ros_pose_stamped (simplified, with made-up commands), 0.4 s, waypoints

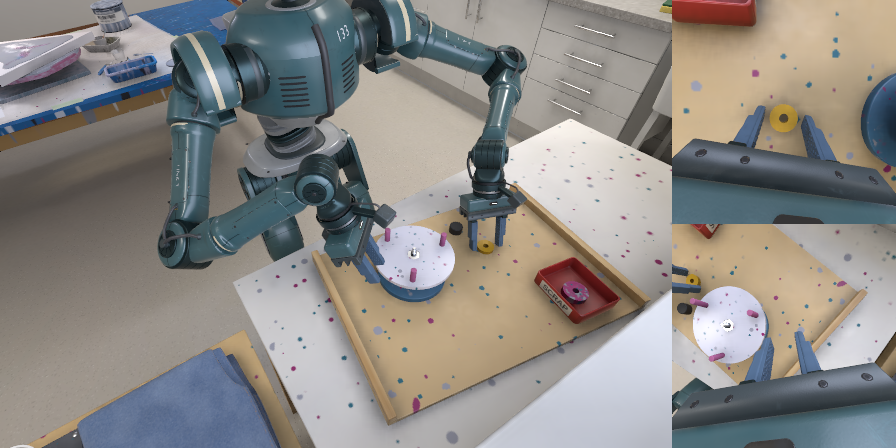R 469 -107 173, 31 29 -91, 67 -74 -1, 31. L 466 214 30, 35 -14 -93, -38 -93 0, 52. Base. Camera 809 -357 722, -62 33 -72, 52 85 -6
right_pose: {position: {x: 0.4694, y: -0.1072, z: 0.1730}, orientation: {x: -0.911, y: -0.350, z: -0.201, w: 0.083}}
right_gripper: {position: 0.0305}
left_pose: {position: {x: 0.4657, y: 0.2138, z: 0.0296}, orientation: {x: 0.963, y: -0.189, z: 0.188, w: 0.038}}
left_gripper: {position: 0.0515}
base: {forward: 0.0000, left: 0.0000, turn_left: 0.000}

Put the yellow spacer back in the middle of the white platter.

right_pose: {position: {x: 0.4589, y: -0.1994, z: 0.1894}, orientation: {x: -0.930, y: -0.297, z: -0.203, w: 0.068}}
left_pose: {position: {x: 0.4658, y: 0.2139, z: 0.0302}, orientation: {x: 0.963, y: -0.189, z: 0.189, w: 0.038}}
left_gripper: {position: 0.0255}
base: {forward: -0.0002, left: 0.0000, turn_left: 0.000}
